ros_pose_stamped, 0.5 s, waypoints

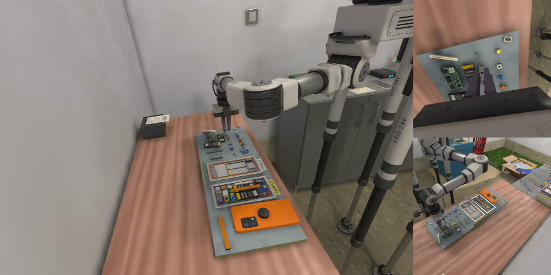R 604 -206 51, 0 0 -100, -100 -1 0, 10. Base. Camera 750 642 544, -5 -85 -53, -99 12 -11
pose: {position: {x: 0.6043, y: -0.2057, z: 0.0509}, orientation: {x: -0.709, y: 0.705, z: 0.001, w: 0.002}}
gripper: {position: 0.0100}
base: {forward: 0.0000, left: 0.0000, turn_left: 0.000}

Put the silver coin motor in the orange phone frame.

pose: {position: {x: 0.5780, y: -0.0025, z: 0.0514}, orientation: {x: -0.715, y: 0.699, z: -0.001, w: 0.001}}
gripper: {position: 0.0080}
base: {forward: 0.0002, left: 0.0000, turn_left: 0.000}
